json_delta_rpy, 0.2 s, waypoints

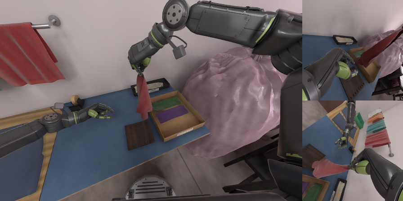R 483 24 1198, 36 6 -93, -20 98 -1, 0, tips 11 49 123, 22 45 124, 6 45 62, -10 43 56, -22 42 51. L 428 195 993, -11 -92 -37, -99 10 6, 9, tips 15 -30 125, 16 -64 125, 6 -43 74, -10 -40 66, -22 -39 60. Base. Head -3 46. Camera 103 -2 1423, 69 -4 -72, -5 -100 0

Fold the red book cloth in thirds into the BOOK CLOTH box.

{"right": {"position": {"x": 0.0, "y": -2.3, "z": 0.0}, "rotation": {"roll": 0.0, "pitch": 0.2, "yaw": -0.3}, "thumb": {"thumb_x": 5.1, "thumb_y": 11.0, "thumb_z": -3.1}, "index": {"index_x": -2.7, "index_y": -10.2, "index_z": -4.2}, "middle": {"middle_x": 0.2, "middle_y": -0.5, "middle_z": 0.3}, "ring": {"ring_x": -0.5, "ring_y": 0.3, "ring_z": -0.5}, "little": {"little_x": 0.7, "little_y": -0.9, "little_z": 0.7}}, "left": {"position": {"x": -0.2, "y": -0.9, "z": 0.0}, "rotation": {"roll": 0.2, "pitch": -0.1, "yaw": 0.1}, "thumb": {"thumb_x": -0.2, "thumb_y": -0.1, "thumb_z": -0.4}, "index": {"index_x": 1.0, "index_y": 0.4, "index_z": 0.0}, "middle": {"middle_x": 0.0, "middle_y": 0.3, "middle_z": -0.3}, "ring": {"ring_x": 0.0, "ring_y": 0.0, "ring_z": 0.1}, "little": {"little_x": 0.4, "little_y": -0.1, "little_z": -1.4}}, "base": {"forward": -0.1, "left": 0.2, "turn_left": 0.0}, "head": {"pan": -0.7, "tilt": -0.1}}
